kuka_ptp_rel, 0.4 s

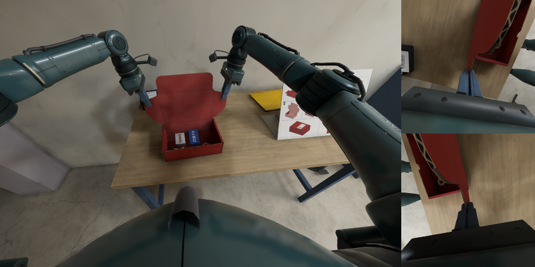R joints 89 17 -73 43 90 -98 -68, 619 -150 193, -4 21 -98, 100 9 -2, 2. L joints 97 29 -91 64 104 -87 -48, 587 163 194, 1 -21 -98, -99 -12 1, 2. Torso joints 367. Base. Head -5 46. Camera 109 -7 496, 69 -6 -72, -9 -100 0

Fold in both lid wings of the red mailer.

R: PTP_REL {A1 -0.42, A2 6.71, A3 -1.83, A4 14.10, A5 1.05, A6 4.11, A7 25.01}
R: GRIP(0.0)
L: PTP_REL {A1 1.17, A2 3.70, A3 -0.94, A4 9.62, A5 -2.49, A6 3.53, A7 24.10}
L: GRIP(0.0)
SET_torso({t1 -1.6})
